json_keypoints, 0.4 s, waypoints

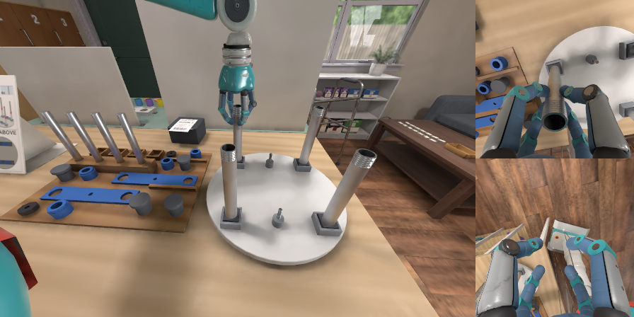R 299 -401 1141, 0 0 -100, -87 49 0, 46, tips 0 -30 123, 30 0 123, 0 30 123, -30 0 123. L 490 259 961, 4 2 -100, 85 -53 3, 19, tips 0 18 122, 18 0 122, 0 -15 122, -15 0 123. Base. Head 32 36. Camera 150 46 1125, 69 43 -59, 53 -85 0
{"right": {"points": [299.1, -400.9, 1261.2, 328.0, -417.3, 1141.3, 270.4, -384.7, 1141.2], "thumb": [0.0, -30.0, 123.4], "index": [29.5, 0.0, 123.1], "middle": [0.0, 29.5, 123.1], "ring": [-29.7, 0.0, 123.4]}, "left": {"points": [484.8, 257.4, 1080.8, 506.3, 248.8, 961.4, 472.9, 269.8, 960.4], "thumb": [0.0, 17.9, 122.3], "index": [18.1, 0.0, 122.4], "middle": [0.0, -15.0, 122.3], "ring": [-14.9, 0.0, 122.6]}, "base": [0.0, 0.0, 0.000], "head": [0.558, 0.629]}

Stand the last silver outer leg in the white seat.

{"right": {"points": [299.4, -400.8, 1261.2, 328.4, -417.3, 1141.2, 270.4, -384.5, 1141.2], "thumb": [0.0, -30.1, 123.4], "index": [30.0, 0.0, 123.5], "middle": [0.0, 30.0, 123.5], "ring": [-30.0, 0.0, 123.5]}, "left": {"points": [484.1, 256.5, 1093.3, 512.6, 243.9, 974.1, 466.0, 273.5, 972.7], "thumb": [0.0, 26.6, 122.5], "index": [26.8, 0.0, 122.7], "middle": [0.0, -26.4, 122.5], "ring": [-26.3, 0.0, 122.7]}}
